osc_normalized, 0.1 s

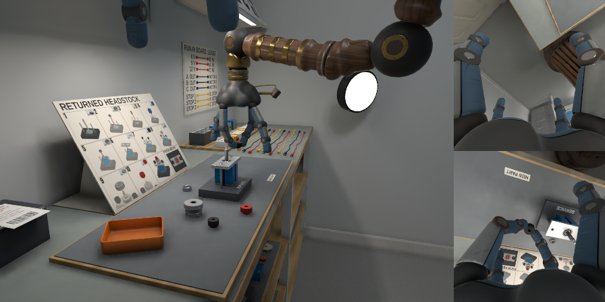R 513 -491 133, -1 0 -100, 65 76 0, 17, tips 0 -18 179, 115 0 177, 0 18 179, -115 0 177. L 559 205 368, 0 0 -100, 0 -100 0, 195, tips 0 110 179, 110 0 179, 0 -110 179, -110 0 179. Base. Camera 412 435 322, 14 -96 -23, -99 -15 0

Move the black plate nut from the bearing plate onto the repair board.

[-0.019, -0.086, -0.097, 0.000, -0.003, -0.041, 0.98, 0.000, 0.000, 0.000, 0.000, 0.000, 0.000, 0.000, 0.000, 0.000, 0.000, 0.000, 0.000, 0.000, 0.000, 0.000, 0.000, 0.000, 0.000, -1.00, 0.000, 0.000, 0.000, 0.000, 0.000, 0.000, 0.000, 0.000, 0.000, 0.000, 0.000, 0.000, 0.000, 0.000, 0.000]
